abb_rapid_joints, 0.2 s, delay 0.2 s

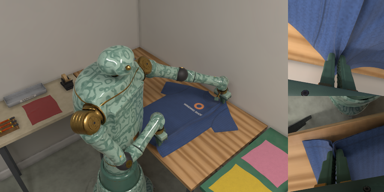R joints 27 -8 -76 96 151 132 146, 230 120 53, 3 7 -100, -92 39 -1, 4. L joints 45 51 -29 38 67 -75 67, 469 678 56, 13 29 -95, -92 39 -1, 6. Torso joints 394. Base. Camera 641 -784 1245, -38 67 -64, 88 48 -2
T_ROB_R: MoveAbsJ [27.2,-7.9,-75.6,96.2,151.5,131.7,146.0], vmax, fine, tool0;
T_ROB_R: g_MoveTo 3.9;
T_ROB_L: MoveAbsJ [44.8,50.8,-29.4,37.5,66.6,-75.3,66.7], vmax, fine, tool0;
T_ROB_L: g_MoveTo 6.3;
Set_torso [393.9];
Set_base [0.0,0.0,0.0];

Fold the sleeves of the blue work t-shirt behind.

T_ROB_R: MoveAbsJ [26.1,-8.1,-74.7,94.7,152.6,130.2,145.7], vmax, fine, tool0;
T_ROB_R: g_MoveTo 0.9;
T_ROB_L: MoveAbsJ [47.6,48.0,-30.4,30.9,64.7,-73.1,63.4], vmax, fine, tool0;
T_ROB_L: g_MoveTo 7.4;
Set_torso [433.5];
Set_base [0.0,0.1,0.0];
